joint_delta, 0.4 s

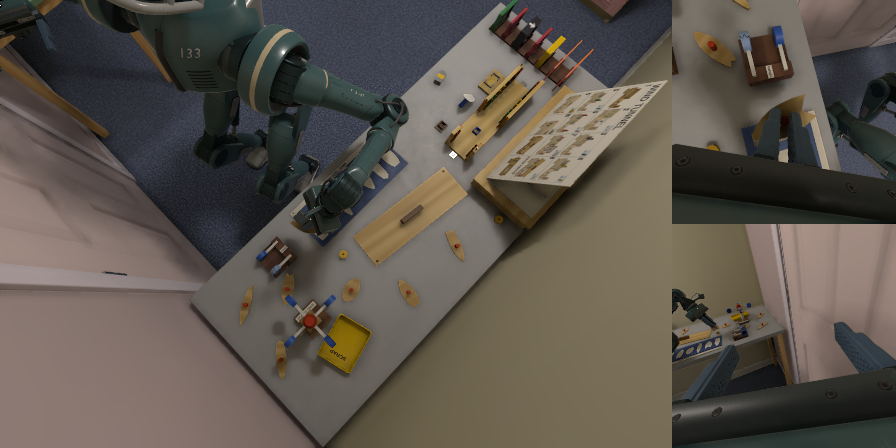R joints -19 39 63 134 -53 77 -38, 292 -305 1068, 57 81 -11, 82 -57 7, 110. L joints -38 41 56 133 -96 93 -36, 271 399 854, 39 -33 -86, -64 -77 0, 10. Torso joints 308. Base. Camera 388 571 1827, -16 -10 -98, -51 86 -1

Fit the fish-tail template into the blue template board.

R500500499500499500500500 L420404531432524532201490 B500500500
